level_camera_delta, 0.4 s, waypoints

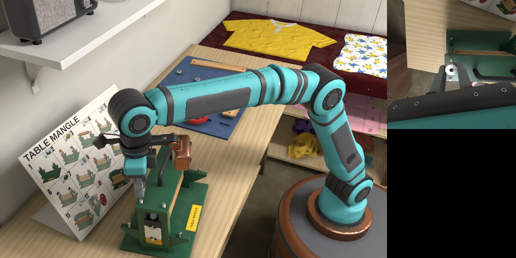R -124 691 659, 0 100 0, -5 0 100, 24. Base. Camera 934, 1 61 79, 100 -1 0

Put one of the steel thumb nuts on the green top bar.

R500513499500500500489 B500500500
